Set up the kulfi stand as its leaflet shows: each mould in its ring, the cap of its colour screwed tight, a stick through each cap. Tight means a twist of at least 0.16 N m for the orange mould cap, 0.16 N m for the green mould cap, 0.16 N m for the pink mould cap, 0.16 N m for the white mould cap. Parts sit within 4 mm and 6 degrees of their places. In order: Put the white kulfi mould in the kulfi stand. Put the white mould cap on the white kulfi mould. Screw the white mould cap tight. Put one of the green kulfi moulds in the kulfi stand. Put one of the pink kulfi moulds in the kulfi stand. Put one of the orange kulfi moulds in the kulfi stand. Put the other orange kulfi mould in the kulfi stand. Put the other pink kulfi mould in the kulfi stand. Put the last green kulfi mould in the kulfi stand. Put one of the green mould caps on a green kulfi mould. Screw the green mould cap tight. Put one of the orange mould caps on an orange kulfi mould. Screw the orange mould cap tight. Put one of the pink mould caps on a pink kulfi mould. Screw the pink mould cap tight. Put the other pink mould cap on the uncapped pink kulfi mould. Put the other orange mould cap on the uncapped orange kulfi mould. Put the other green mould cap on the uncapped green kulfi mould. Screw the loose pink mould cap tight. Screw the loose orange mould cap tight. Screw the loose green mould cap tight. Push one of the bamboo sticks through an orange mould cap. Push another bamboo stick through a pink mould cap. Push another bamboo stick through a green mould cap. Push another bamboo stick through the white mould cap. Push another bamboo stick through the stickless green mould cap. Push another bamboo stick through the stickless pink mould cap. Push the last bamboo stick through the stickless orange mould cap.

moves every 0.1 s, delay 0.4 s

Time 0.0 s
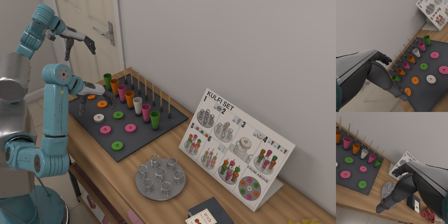C542 R438696469500600500588500547096t515488623i521606624m504606625e409705415 L408690550500600500412500453096t515512623i521394624m504394625e349687582

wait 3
R500501500e499499498 L500501500e500498502
Re499498496 Le500497504
Re498497495 Le499496505
Re498496495 Le499495505
R501501500e497495494 L501501501e499494505
Re497494493 Le499494506
Re496494493 Le499493506
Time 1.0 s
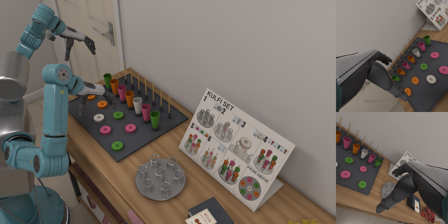C542 R438697469500600500588500547096t515488623i521606624m504606625e409705414 L408690550500600500412500453096t515512623i521394624m504394625e349686582

Re496493492 Le498492506
R501501500e495492491 Le498491506
Re495491491 Le497490507
Re494491491 Le497490506
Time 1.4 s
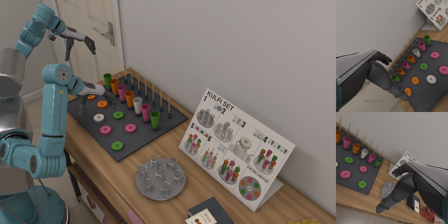C542 R438697469500600500588500547096t515488623i521606624m504606625e408703411 L408690550500600500412500453096t515512623i521394624m504394625e348684585

Re494490491 Le497490506
Re494490491 L501501500e497489506
Re493488490 Le496488506
Re492487490 Le496488506
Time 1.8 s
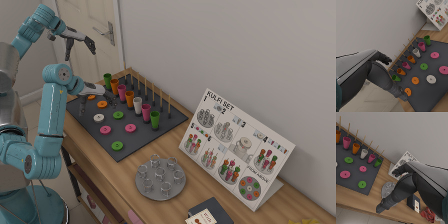C542 R438697469500600500588500547096t515488623i521606624m504606625e406699408 L408690550500600500412500453096t515512623i521394624m504394625e347680587

Re492487491 Le496488506
Re492487491 Le496488505
Re493487492 Le496488504
Re493487492 Le496488504
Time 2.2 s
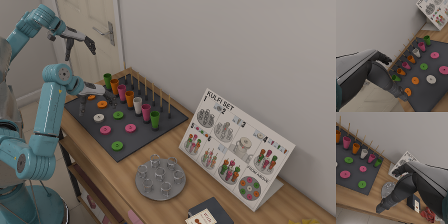C542 R438697469500600500588500547096t515488623i521606624m504606625e403695404 L408690550500600500412500453096t515512623i521394624m504394625e345675590

Re493486492 Le496488504
Re492485492 Le496488503
Re493486493 Le496488503
Re494486494 Le496488503
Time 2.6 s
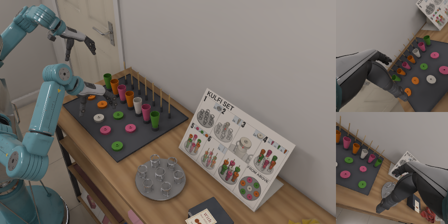C542 R438697469500600500588500547096t515488623i521606624m504606625e400689400 L408690550500600500412500453096t515512623i521394624m504394625e344670592

Re493485494 Le496488503
Re494485494 Le496489502
Re494486495 L499500500e497489502
R500499500e495486495 Le497489502
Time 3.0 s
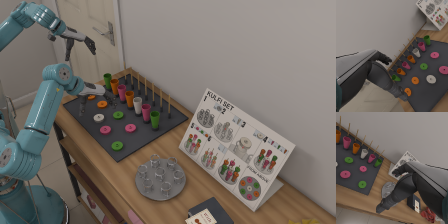C542 R438697469500600500588500547096t515488623i521606624m504606625e396683397 L408690550500600500412500453096t515512623i521394624m504394625e342665593

Re495485495 Le497488501
Re495486496 L500499500e497489501
Re496488497 Le498491501
Re497490497 Le498492501
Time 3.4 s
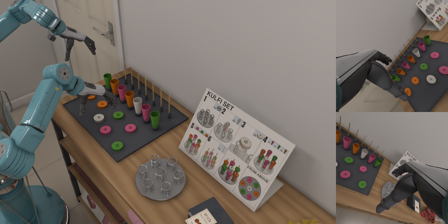C542 R438697469500600500588500547096t515488623i521606624m504606625e394677394 L408690550500600500412500453096t515512623i521394624m504394625e341660594

Re497490498 L500499500
Re497492498 Le499494500
R500498500e498493499 L500499500e499495500
Re499494499 Le499495500
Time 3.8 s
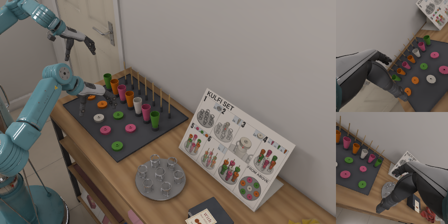C542 R438697469500600500588500547096t515488623i521606624m504606625e392671393 L408690550500600500412500453096t515512623i521394624m504394625e340655594

hold
hold
hold
hold
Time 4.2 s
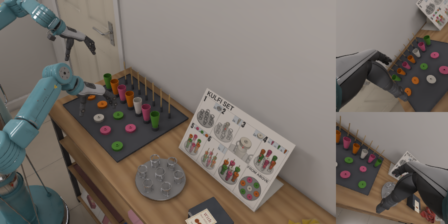C542 R438697469500600500588500547096t515488623i521606624m504606625e391667392 L408690550500600500412500453096t515512623i521394624m504394625e339653594

hold
hold
B501498500
B502493499
